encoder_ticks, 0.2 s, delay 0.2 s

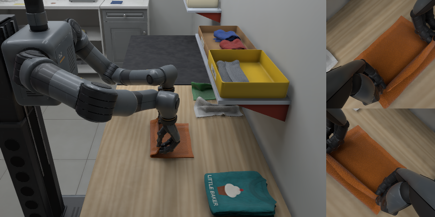R joints 75 59 -94 112 81 -62 65, 479 -115 43, -59 0 -81, 80 10 -59, 0, tips 17 44 121, 25 59 124, 6 58 124, -13 53 121. L joints 28 22 -36 103 39 -106 44, 478 74 43, -60 1 -80, -79 12 60, 0, tips 16 -52 118, 24 -55 123, 6 -58 124, -13 -53 121. Torso joints 679. Base. Camera 477 -1061 782, 1 86 -51, 100 -1 0
2902,2717,984,3317,2970,1342,2787,0,17,44,121,25,59,124,6,58,124,-13,53,121,2367,2297,1640,3219,2489,836,2552,0,16,-52,118,24,-55,123,6,-58,124,-13,-53,121,679,0,0,2048

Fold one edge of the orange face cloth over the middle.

2897,2694,987,3274,2997,1335,2757,0,22,72,105,23,38,115,6,47,119,-13,53,121,2381,2289,1642,3178,2502,844,2541,0,21,-71,106,23,-38,115,6,-48,119,-13,-53,121,679,0,0,2048
